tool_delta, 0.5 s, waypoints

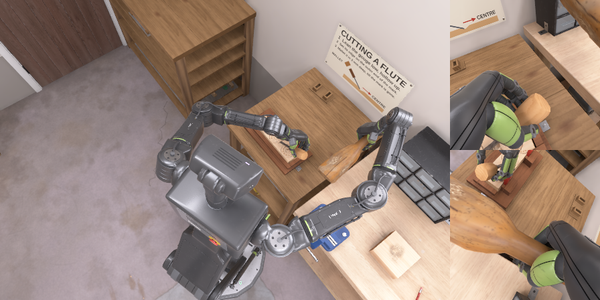R 531 1186 551, 19 91 -36, -55 40 73, 0, tips 15 46 121, 22 49 125, 4 42 121, -12 47 122, -27 48 108. L 296 1297 581, 18 90 -39, -87 -3 -49, 32, tips 15 -21 124, 20 -69 125, 4 -68 125, -12 -64 121, -27 -65 109. Base. Camera 2278, -2 91 42, 100 2 0

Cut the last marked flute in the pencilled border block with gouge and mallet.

R501501498500502499500t509533480i495462473m501494496l500499500 L503502498500500500485t505462486i500521493m501511496r500503499l500499500 B500500500
